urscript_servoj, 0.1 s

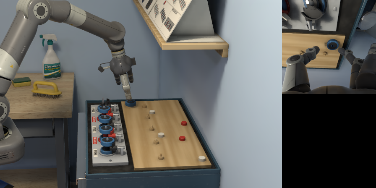R joints -25 30 -12 87 -20 63 -68, 686 152 78, 21 -8 -97, 36 93 0, 60, tips 0 -43 176, 30 125 157, 0 41 178, -30 122 160. Torso joints 743. Base. Camera -168 -1582 799, 44 83 -35, 89 -46 2
servoj([-0.4431, 0.5185, -0.2007, 1.5174, -0.3439, 1.0959, -1.1937])
rq_move(154)
set_thumb([0.000, -0.043, 0.176])
set_index([0.030, 0.125, 0.157])
set_middle([0.000, 0.041, 0.178])
set_ring([-0.030, 0.122, 0.160])
set_torso([0.743])
set_base([0.000, 0.000, 0.0000])

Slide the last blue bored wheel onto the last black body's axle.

servoj([-0.4281, 0.5732, -0.1873, 1.4487, -0.3358, 1.1208, -1.2169])
rq_move(153)
set_index([0.030, 0.124, 0.157])
set_ring([-0.030, 0.126, 0.155])
set_base([0.000, 0.000, -0.0004])
